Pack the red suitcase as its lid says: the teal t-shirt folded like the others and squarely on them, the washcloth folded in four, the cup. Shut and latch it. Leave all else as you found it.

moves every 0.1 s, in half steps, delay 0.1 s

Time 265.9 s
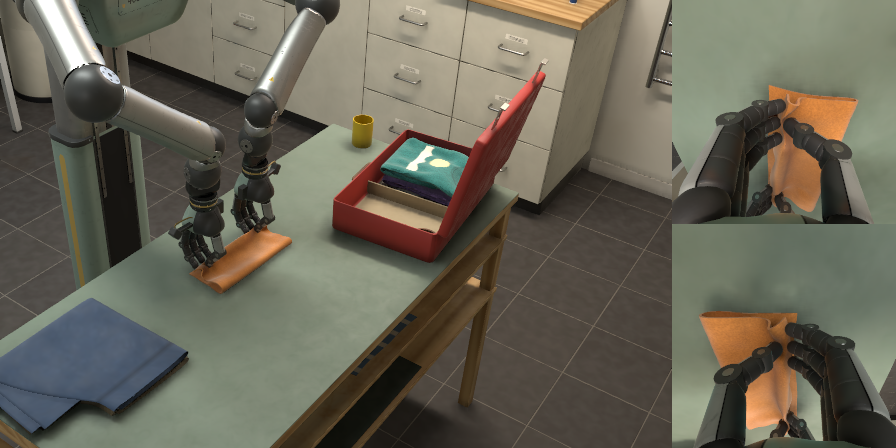C534 R441782626499600501418499557005t500488644i523511646m500511646r477511646e401661587 L466781660499600500582501443002t500509644i523492646m500489646r477491646e496663708

R494498506498500500500t500494500i500505500m500505500r500505500 L492498506t500507501i500495500m500496500r500495500
R492498506t500498500i500502500m500502500r500502500 L492498508t500503500i500498500m500499500r500498500
R492498508t500495500i500505500m500505500r500505500 L492498508498500500500t500505500i500495500m500496500r500495500
R490498508t500498500i500502500m500502500r500502500 L492500508t500502500i500498500m500499500r500498500
R490498508t500495500i500505500m500505500r500505500 L490500508t500504500i500496500m500496500r500496500
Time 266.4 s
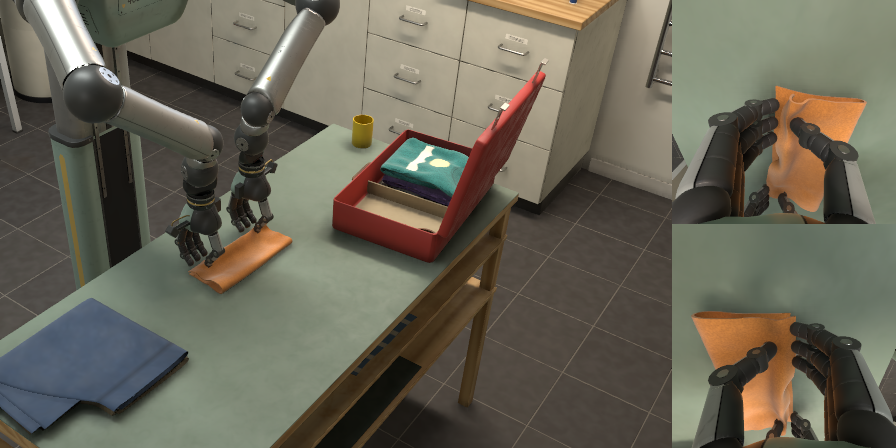C534 R440782627499600500418500557017t500482645i523517646m500517646r477517646e401662587 L464781661500600500582500443014t500517645i523485646m500485646r477485646e497663708

R490498508t500493500i500507500m500507500r500507500 L492498508t500507500i500493500m500493500r500494500
Rt500490500i500510500m500510500r500510500 Lt500510500i500490500m500490500r500490500
Rt500489500i500510500m500510500r500510500 L498498502t500511500i500489500m500489500r500489500
Lt500509500i500491500m500491500r500491500
hold
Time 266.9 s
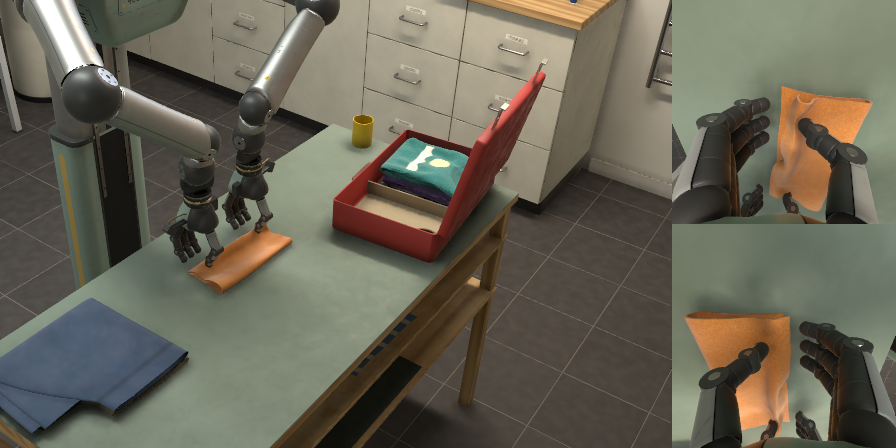C534 R438782628499600500418500557040t500470645i523528646m500528646r477528647e400662586 L463782662500600500582500443038t500528645i523473646m500473647r477473647e497663709

Rt500498500
hold
R498494502i500501500 L500496502500502500500t500502500i500499500m500499500r500499500
R496488500 L500488502500506500500r500499500
R496484498t500499500m500501500r500501500 L498484502500510500500t500502500i500498500m500498500r500498500
R494482498 L498482502500512500500
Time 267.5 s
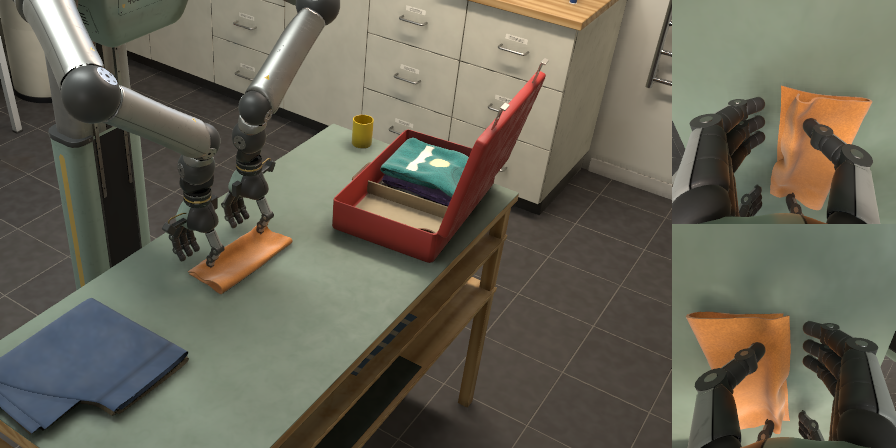C534 R438780628499600500418500557044t500469645i523530646m500530646r477530647e400661586 L463781662500600500581500442044t500532645i523470646m500470647r477470647e497662708

R492480496 L498482500500512500500t500502500i500498500m500498500r500498500
R490478494 L500482500500514500500r500498500
R488476492 L498484500500516500500t500503500i500498500m500498500r500497500
R488474490 L498488498500518500500i500498500m500498500r500498500
R486474488 L498490496500520500500t500503500i500497500m500497500r500497500
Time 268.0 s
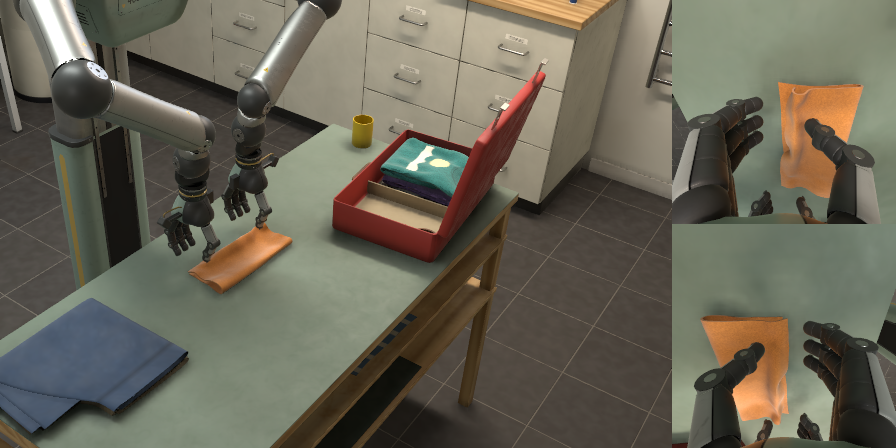C534 R435774626500600500418500557045t500468645i523530646m500531646r477531647e395657582 L462776661500600500572500431049t500534645i523467646m500467647r477467647e497658707

R482472486500500498500 L498492494500522500500
R478470482 L498494492500524500500t500503500i500497500m500497500r500497500
R472468476502500498500e460470480 L498494488498528500500t500503500m500497500
R468466472502500496500 L500494484498532500500t500503500i500497500m500497500r500497500
R466466470502500496500 L500494480500534500500t500503500i500497500m500497500r500497500
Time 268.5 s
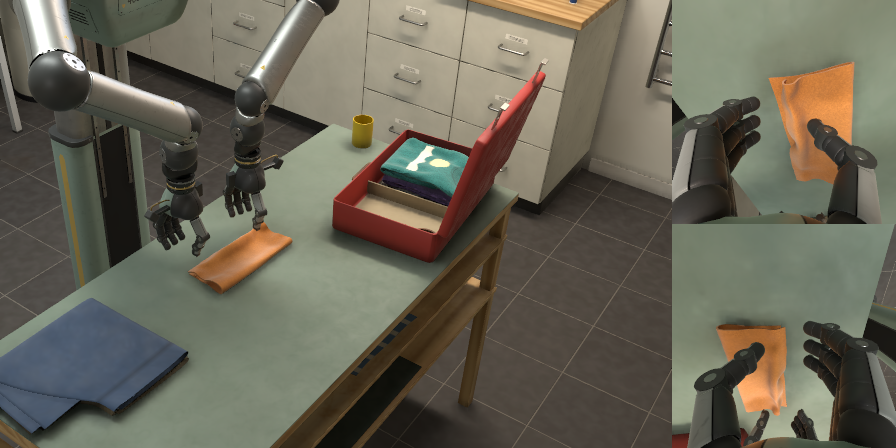C534 R431767621501600500418501557045t500468645i523530646m500531646r477531647e388651578 L462774659500600500556500417055t500537645i523464646m500464647r477464646e496656705

R462464466502500496500 L500496476500536500500t500503500i500497500
R460464464502500494500 L502496474500536500500t500504500i500497500m500497500r500497500e488500486
R460466466504500494500 L502496474500538500500i500497500e488508488
R464466468504500496500e410492495 L500496476498538500500t500503500i500497500m500497500r500497500e486498482
R466468468502500496500 L500496476498536500500t500503500m500497500r500497500e482496478
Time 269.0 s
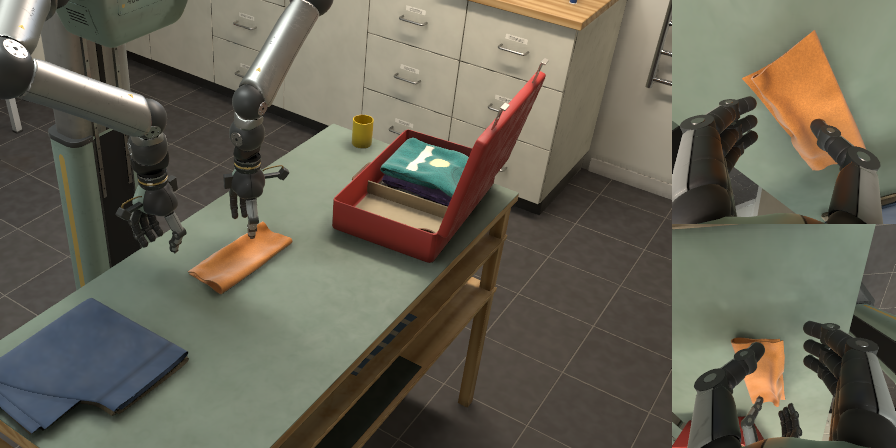C534 R419757610507600503418504557045t500468645i523530646m500531646r477531647e361644573 L463774651500600500521500402064t500542645i523460646m500460646r477460646e492654699

R466470470500500496500 L500496476500536500500i500498500e484506484
R472472474500500496500 L500498478500534500500e486510488
R474474480502500498500 L500498482498532500500m500499500e490508492
R476476480502500498500 L498498484498530500500e488512490
R478476480 L496502486500528500500e486512490
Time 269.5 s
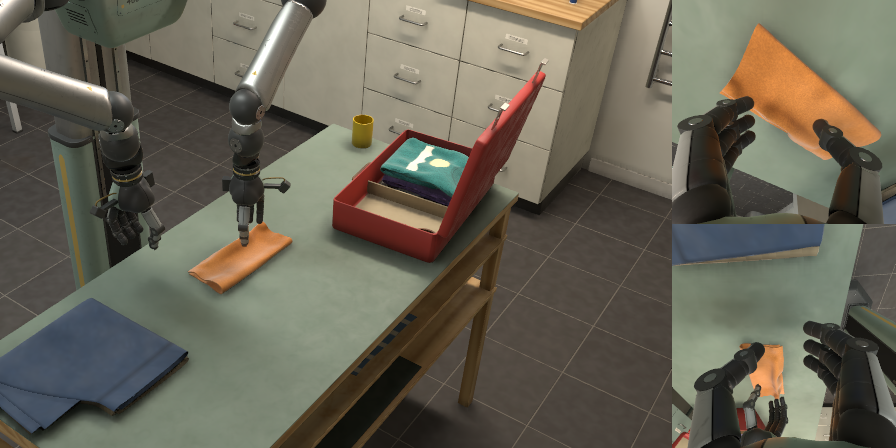C534 R412751603510599504418506557045t500468645i523530646m500531646r477531647e347641574 L463773645500600500492500400068t500544645i523458646m500458646r477458646e489655696

R478478482500500498500 L498504486500526500500e486512490
R480480484500500496500 L498504486498524500500e488516492
R480480486502500496500 L498506488498524500500e490516496
R482480486 L498508490500524500500e488514496
R484482488 L498508490500522498500e484518492
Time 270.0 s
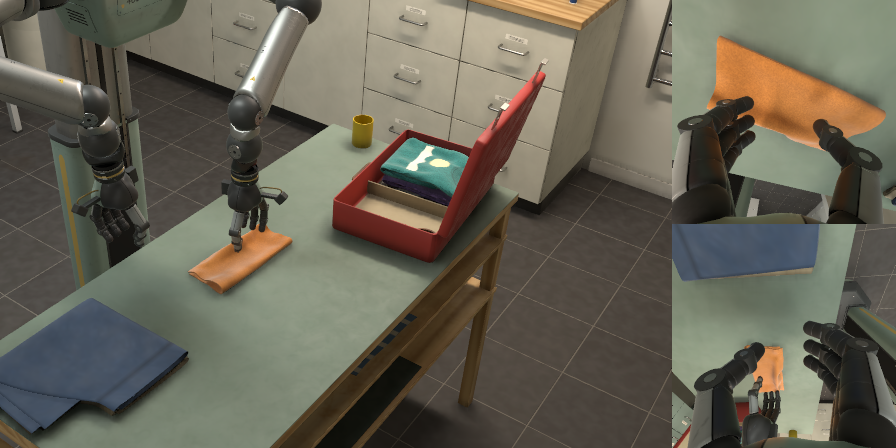C534 R406745596513599506418507557045t500468645i523530646m500531646r477531647e332640578 L462775640499600500465500406069t500544645i523458646m500458646r477458646e486659694

R486484488500500498500 L498508492498520498500e488518494
R486486490 L498510492498518500500e488514494
R486486492 L498508492500516500500e486512494
R488488492500500498500 L498508494500516500500e486514494
R490488494 L496508496500516500500e488514496
